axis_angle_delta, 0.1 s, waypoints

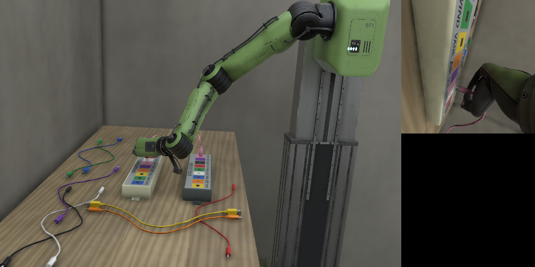R 13 -669 85, -94 -7 -33, 8 -100 0, 2, tips 19 34 107, 19 56 107, 7 45 62, -10 43 56. Base. Camera 1391 -544 543, -96 5 -27, 4 100 4

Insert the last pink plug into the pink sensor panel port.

position: 0.0 0.0 -0.5; rotation: -0.41 0.91 0.07 0.1; gripper: 0.0; thumb: 0.1 1.0 -0.5; index: 0.1 -0.8 -0.5; middle: 0.0 0.0 0.0; ring: 0.0 -0.1 0.1
base: 0.0 0.0 0.0
